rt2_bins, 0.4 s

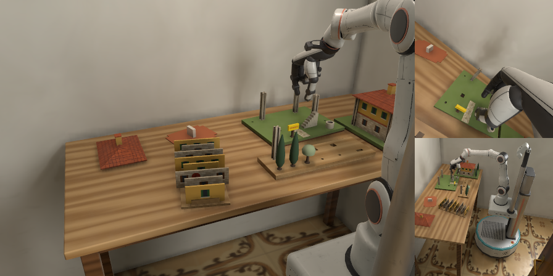R 649 -156 189, 1 0 -100, 100 3 1, 20, tips 21 37 177, 22 96 178, 9 62 106, -14 57 94, -30 56 85. Base. Camera -329 565 621, 84 -30 -46, -35 -94 -3

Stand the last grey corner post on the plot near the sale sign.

0 88 190 132 128 128 124 217 128 128 128 128 128 128 128 128 128 128 128 128 128 128 128 128 128 128
